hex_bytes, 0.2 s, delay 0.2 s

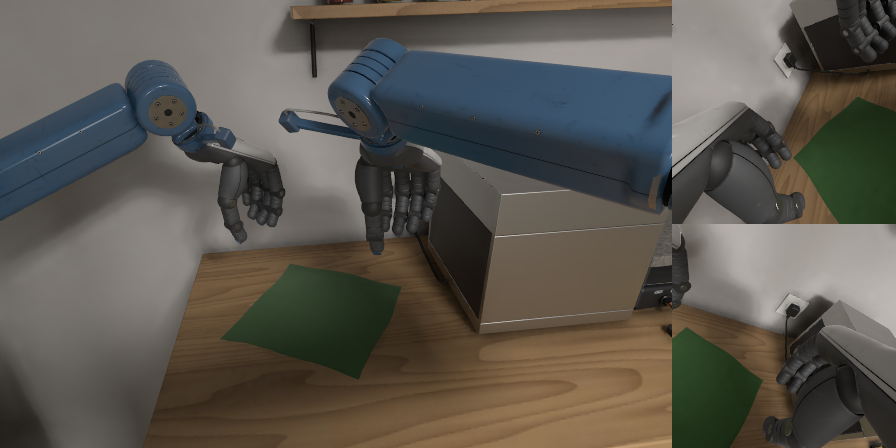R 68 331 611, 1 100 -1, 36 1 93, 50, tips 22 31 176, 29 103 178, 6 100 178, -18 101 173, -39 112 155. L -159 353 693, 0 100 0, -55 0 -83, 50, tips 22 -31 176, 29 -103 178, 6 -101 178, -18 -101 173, -39 -112 155. Camera 521, -1 46 89, 100 3 0

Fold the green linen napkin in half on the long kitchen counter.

8467F99ED7F37EC798AC18067FD8028008008008008008008008008008007DE80081C7BC98D7FE7FC7D9B0B8067D67FC7FF81C7FB8008008008008008007FF823800
